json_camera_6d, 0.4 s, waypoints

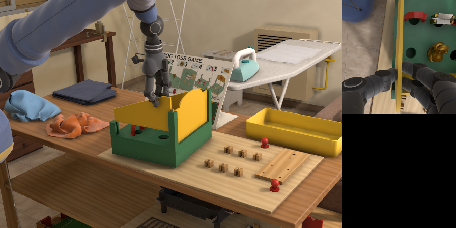R -47 -48 1680, 5 91 42, 49 -39 78, 0, tips 0 -12 176, 15 10 178, -15 10 178. Base. Camera 807, -4 -93 -35
{"arm": {"position": [-0.047, -0.048, 1.680], "rotation": [-0.871, -0.162, 0.463, 0.488, -0.389, 0.782], "gripper": 0.000, "thumb": [0.000, -0.012, 0.176], "index": [0.015, 0.010, 0.178], "middle": [-0.015, 0.010, 0.178]}, "base": [0.000, 0.000, 0.000]}

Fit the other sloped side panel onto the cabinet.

{"arm": {"position": [-0.046, -0.045, 1.681], "rotation": [-0.871, -0.161, 0.464, 0.488, -0.388, 0.782], "gripper": 0.000, "thumb": [0.000, 0.014, 0.162], "index": [0.015, -0.011, 0.167], "middle": [-0.015, -0.011, 0.168]}, "base": [0.000, 0.000, 0.000]}
